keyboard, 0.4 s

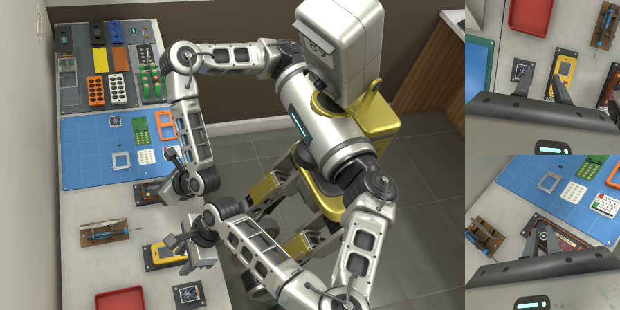R -91 967 627, -61 71 35, 50 0 87, 16. L -2 913 394, -33 94 -9, -27 0 96, 40. Base. Camera 1006, 10 78 61, 99 -12 0

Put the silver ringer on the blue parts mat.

R> a53 r8 w17 q14 x3
